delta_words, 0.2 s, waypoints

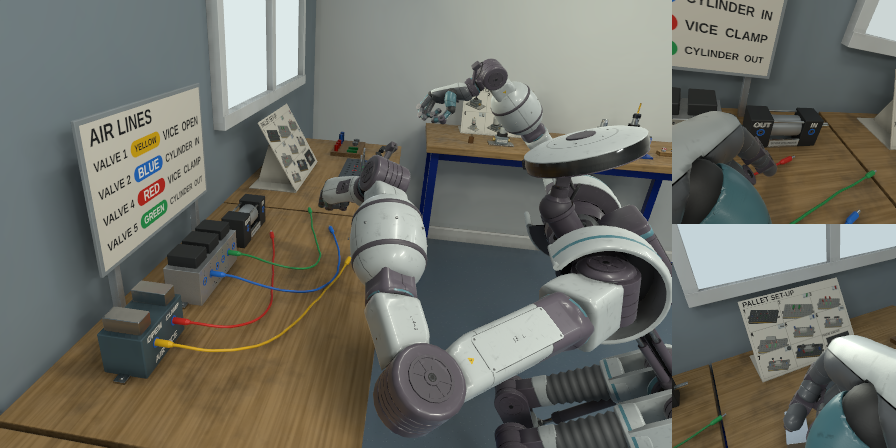R 326 326 1574, -46 79 -41, -67 -1 74, 8, tips 24 38 133, 26 78 135, 9 55 93. L 52 462 1129, 20 71 68, 97 -4 -24, 85, tips 21 14 152, 22 -129 153, 8 -54 93. Base. Camera 657, 2 41 91, 100 -5 0

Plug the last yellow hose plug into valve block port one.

R right 0t500500500i500500500m499500500 L left 2 down 22 away 3 tipnear 5 cw 2 tipleft 3 open 1t500500500i500500500m500500500 B500500500
